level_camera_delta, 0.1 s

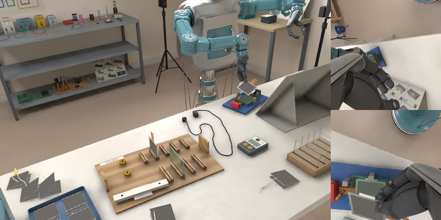R 391 673 1437, 14 47 -87, -1 88 48, 0, tips 16 41 125, 25 53 126, 7 54 125. L 751 514 1685, 39 60 -70, 89 -43 12, 22, tips 15 -28 124, 24 -65 125, 6 -65 125. Base. Camera 785, -3 50 87, 100 6 0

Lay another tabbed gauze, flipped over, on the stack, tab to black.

R500501500500500500500t502511496i498494498m499496498 L500500500500500500499t500500500i500500500m500500500 B500500500
